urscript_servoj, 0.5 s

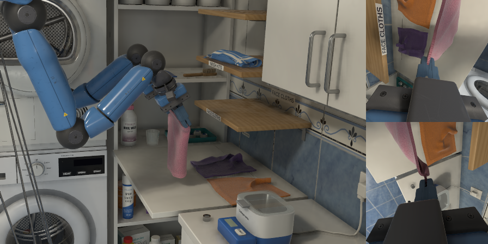R joints -1 13 123 -2 -106 -88, 558 -216 275, 50 -2 -87, 87 -4 50, 3. L joints -33 23 108 -15 -104 -67, 563 -26 275, 50 -3 -86, -86 3 -50, 3. Torso joints 804. Base. Camera -9 -1657 677, 35 90 -25, 94 -35 3
servoj([-0.0128, 0.2355, 2.1437, -0.0319, -1.8559, -1.5319]) # right
rq_move(247) # right
servoj([-0.5674, 0.4011, 1.8834, -0.2582, -1.8095, -1.1608]) # left
rq_move(248) # left
set_torso([0.804])
set_base([0.000, 0.000, 0.0000])

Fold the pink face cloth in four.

rq_move(241) # right
servoj([-0.5672, 0.4014, 1.8832, -0.2583, -1.8101, -1.1638]) # left
rq_move(255) # left
set_base([0.000, 0.000, -0.0001])
